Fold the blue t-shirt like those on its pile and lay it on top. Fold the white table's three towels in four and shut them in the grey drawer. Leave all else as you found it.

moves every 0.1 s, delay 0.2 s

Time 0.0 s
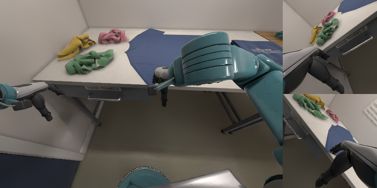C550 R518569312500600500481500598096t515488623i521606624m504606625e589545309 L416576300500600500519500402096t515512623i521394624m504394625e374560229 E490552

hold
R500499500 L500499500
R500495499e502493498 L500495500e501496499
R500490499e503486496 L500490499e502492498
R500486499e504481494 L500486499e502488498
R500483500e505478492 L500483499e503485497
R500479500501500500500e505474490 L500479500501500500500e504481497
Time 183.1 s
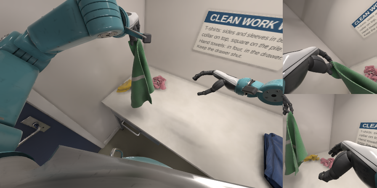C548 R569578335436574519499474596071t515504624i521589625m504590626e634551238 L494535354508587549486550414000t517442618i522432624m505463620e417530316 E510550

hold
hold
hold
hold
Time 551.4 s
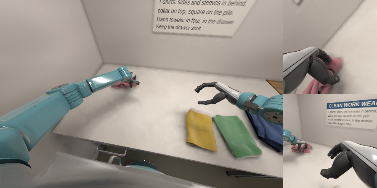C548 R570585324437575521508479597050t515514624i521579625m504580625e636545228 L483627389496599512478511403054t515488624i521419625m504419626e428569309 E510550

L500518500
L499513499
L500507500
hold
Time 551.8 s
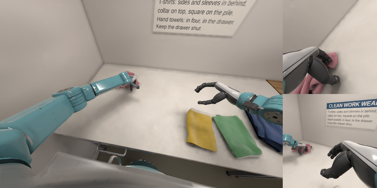C548 R570585324437575521508479597050t515514624i521579625m504580625e636545228 L483635389496599512477511403054t515488624i521419625m504419626e431572307 E510550

hold
Lm500500499
hold
L499503499t501497500i500501500m500501500
L499502500t501491500i500505500m500503500
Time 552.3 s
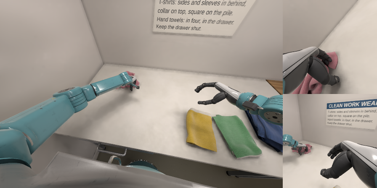C548 R570585324437575521508479597050t515514624i521579625m504580625e636546229 L483636390496599512477511403054t515488624i521419625m504419625e431573308 E510550

L500499501t501485499i500509500m500505500
L500496501501501500500t502479497i500512499m500507499
L501494502t500504500i500499500m500500501
L501494503500502500500
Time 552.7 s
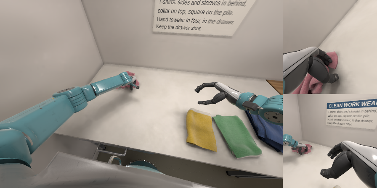C548 R570585324437575521508479597050t515514624i521579625m504580625e636545228 L482635389496599512478511403045t515482624i521423625m504421625e431573308 E510550

L502495504500502499500m500497501
L504497506501503499500
L504498506501503499500i500499500
L504499506500503499500
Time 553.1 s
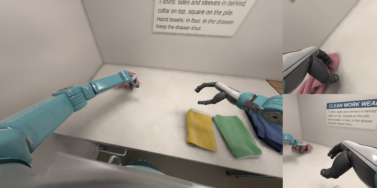C548 R570585324437575521508479597050t515514624i521579625m504580625e636545228 L483633391497599513475512404048t515484624i521422625m504422626e431572308 E510550

L503501505500502499500
L502504503
L501506501
L501508500
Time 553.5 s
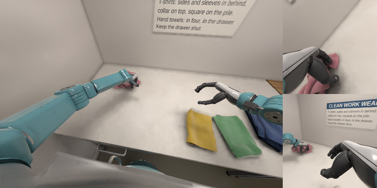C548 R570585324437575521508479597050t515514624i521579625m504580625e636545228 L485633393498599513471512405049t515485624i521422625m504422626e433571309 E510550

L500507500
L500506500
Lm500499499
L499505500
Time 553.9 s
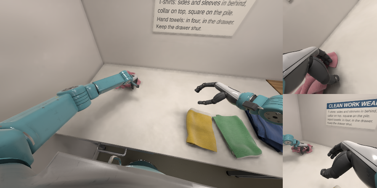C548 R570585324437575521508479597050t515514624i521579625m504580625e636546228 L485635394499599514471513405049t515486624i521422625m504422626e435572309 E510550

hold
hold
L499505499497500500500
L499504498494500500500t501499501
L499503495493500500500m499499501
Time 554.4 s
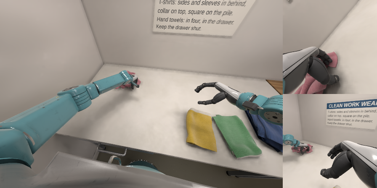C548 R570585324437575521508479597050t515514624i521579625m504580625e636546229 L485635394499599513471512405050t515486624i521422625m504421625e436572309 E510550

L499503491493500499500
L499502488495500499500
L499502486497500500500t500501500m500501500
L499503485498500500500
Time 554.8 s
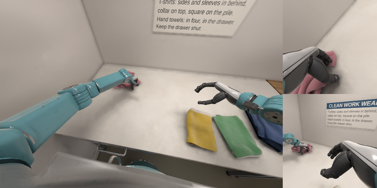C548 R570585324437575521508479597050t515514624i521579625m504580625e636546228 L485636391500600503471503404049t516484625i521421625m503420625e436570309 E510550

L499503485498500500500e487500498
L499502485498500500500m501502500e488500498
L499502485
L499503485
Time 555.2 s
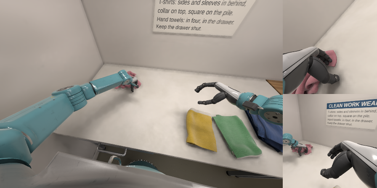C548 R570585324437575521508479597050t515514624i521579625m504580625e636546228 L485636385500600502471502404050t515485625i521421625m504420625e431571308 E510550

L499503486
L499502488
L500503491
L500503495
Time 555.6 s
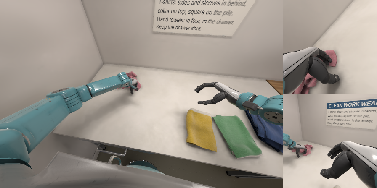C548 R570585324437575521508479597050t515514624i521579625m504580625e636546228 L485636380500600501471501404049t515485625i521421625m504421625e426572307 E510550

hold
Li500501501m500501501
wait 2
L499500499i500501500
L499497499
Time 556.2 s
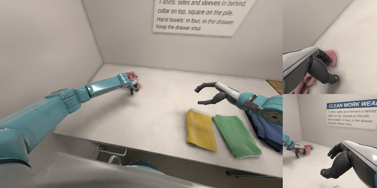C548 R570585324437575521508479597050t515514624i521579625m504580625e636546228 L485636378500600501471501404049t515485625i521421626m504422626e425573306 E510550

L499493499
L500489499m500500499
L500487500502500500500m500499499
L500487500504500500500
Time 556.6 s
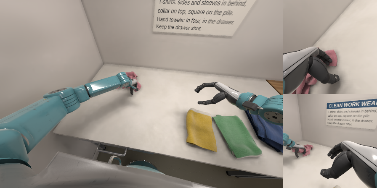C548 R570585324437575521508479597050t515514624i521579625m504580625e636546228 L485635378500600501471501404048t515485625i521422626m504422626e424572306 E510550

L500489501505500499500
L500493501504500499500i500500499
L501496500
hold
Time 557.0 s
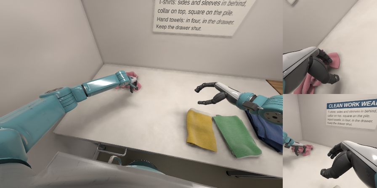C548 R570585324437575521508479597050t515514624i521579625m504580625e636546228 L485629378501600506471506404049t515485625i521422626m504421625e422571306 E510550

L500500500i500499500
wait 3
L501498502501501500500
L503496504501502501500
L505494506502502501500
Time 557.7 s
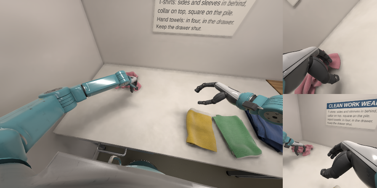C548 R570585324437575521508479597050t515514624i521579625m504580625e636546228 L485628378501600507471507404049t515485625i521421625m504421625e421571306 E510550

L506495508502503500500
L507497510503504500500
L507499510502504500500
L507503509502504500500
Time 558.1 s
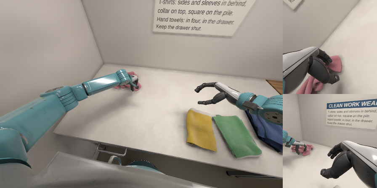C548 R570585324437575521508479597050t515514624i521579625m504580625e636546228 L487626381500600509468509406049t515485625i521421625m504421625e423571307 E510550

L506506508502504499500
L503508505
L501510502500501500500
L500512499
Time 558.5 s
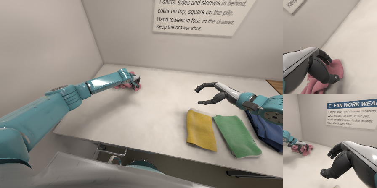C548 R570585324437575521508479597050t515514624i521579625m504580625e636546228 L490627385501599512462512408049t515485625i521421625m504421625e426570308 E510550

L499513499
L499513499
L500513499
L500510499
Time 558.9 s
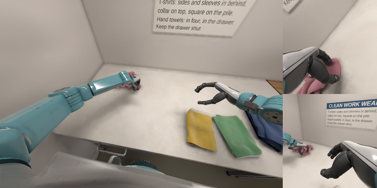C548 R570585324437575521508479597050t515514624i521579625m504580625e636546228 L490632385501599512461512408049t515485625i521421625m504421625e428572307 E510550

L500507499e501500500
L499505499i500501500
L499505500500500500500
hold
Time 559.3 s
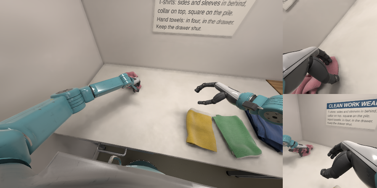C548 R570585324437575521508479597050t515514624i521579625m504580625e636546228 L490635385502599513462512409049t515485625i521421625m504421625e429573307 E510550

Lm500501500
Lt500500499
Lt500495500i500505500m500505500
hold
Lm500505500
Lt500495500i500504500m500505500
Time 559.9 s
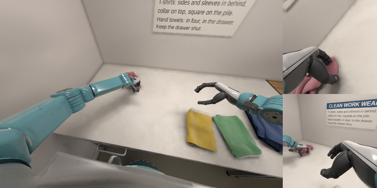C548 R570585324437575521508479597050t515514624i521579625m504580625e636546229 L490636385502599512461512409048t515485624i521423625m504422625e429573307 E510550

Lt500495500i500504500m500505500
Li500504500m500505500
Lt500495500i500504500m500505500
Lt500495500i500504500m500505500
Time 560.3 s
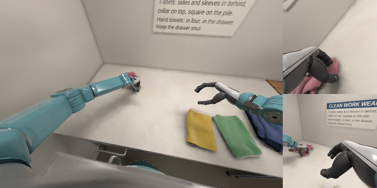C548 R570585324437575521508479597050t515514624i521579625m504580625e636546229 L490636385502599512461512409039t515482625i521428625m504428625e429573307 E510550

Lt500494500i500504500m500505500
Lt500494500i500504500m500505500
Lt500494500i500504500m500505500
Lt500494500i500505500m500505500
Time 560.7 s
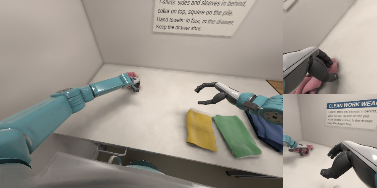C548 R570585324437575521508479597050t515514624i521579625m504580625e636546229 L490636385502599513461512409031t515479625i521433625m504433625e429573307 E510550

Lt500494500i500505500m500505500
Lt500494500i500505500m500505500
Lt500494500i500505500m500505500
Lt500494500i500505500m500505500
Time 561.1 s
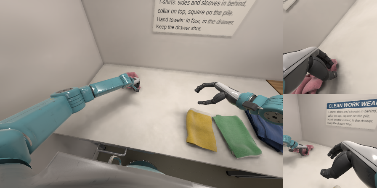C548 R570585324437575521508479597050t515514624i521579625m504580625e636546229 L490636385502599513461513409019t515472625i521438625m504438625e429573307 E510550

Lt500494500i500505500m500505500
Lt500494500i500506500m500505500
Lt501493500i500506500m500501500
Lt501491499i500507499
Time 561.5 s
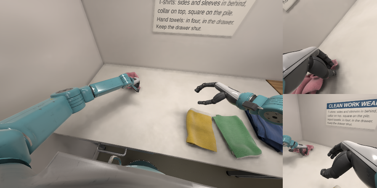C548 R570585324437575521508479597050t515514624i521579625m504580625e636546228 L490636385502599513461513409009t515466625i521442626m504443626e429573307 E510550

Lt501494499m500502499
Lt502480493i499513495m500508497
Lt504467485i498521490m501513494
Lt506458478i497528486m501516493
hold
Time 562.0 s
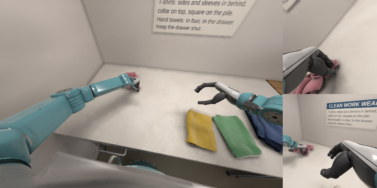C548 R570585324437575521508479597050t515514624i521579625m504580625e636546229 L490635385502599513461513409004t514464626i521446626m504444626e429573307 E510550

Li497526486m500514493
hold
Li497526486m500514493
hold
L499504498
L499498499
L499489499
L499477499
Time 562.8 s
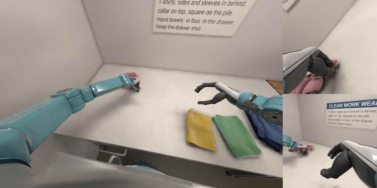C548 R570585324437575521508479597050t515514624i521579625m504580625e636546229 L490635385502599513461513409002t514463625i521446626m504445626e429573307 E510550

L500468499501499501500
L500465499501498503500
L501465497502498504500
L500465495502498504500e493484506
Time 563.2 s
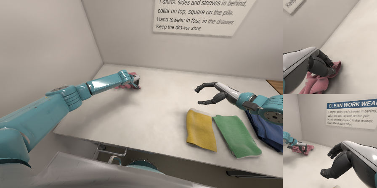C548 R570585324437575521508479597050t515514624i521579625m504580625e636546228 L490629384501599513462513409002t514463625i521447626m504445626e426570308 E510550

L500465493502498504500
L500465492502497505500
L500466491502497505500
L500466491502497505500
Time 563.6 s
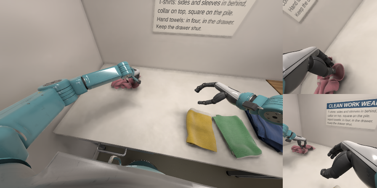C548 R570585324437575521508479597050t515514624i521579625m504580625e636546228 L490612382495599516464513408002t514463625i521447626m504445626e423564310 E510550

L500467490502497505500
L500467489502497505500
L501467488502497505500
L501467487502497504500e503483506
